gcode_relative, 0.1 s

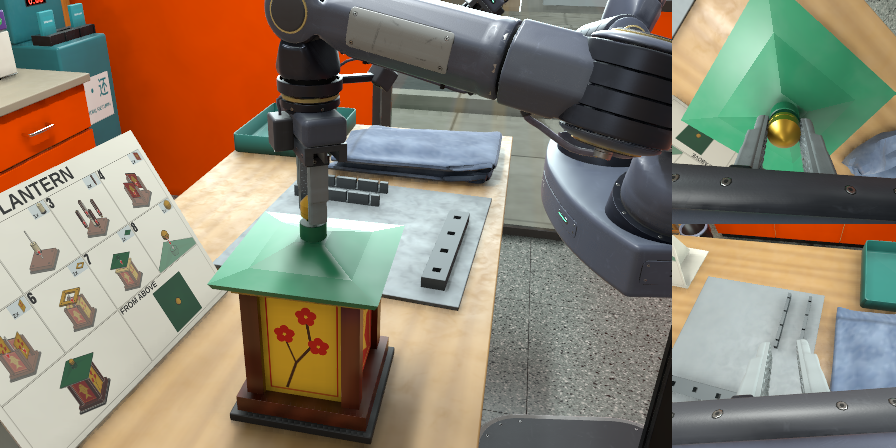R 351 -279 348, 71 2 -71, 3 -100 0, 24. L 548 319 265, 0 0 -100, -37 93 -1, 29. Base. Camera 480 995 582, 6 -89 -45, -100 -6 -1

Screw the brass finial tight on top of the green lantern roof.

T2 G91 G1 X0.0 Y0.0 Z0.0 A0.0 B0.0 C-6.0 S44.2
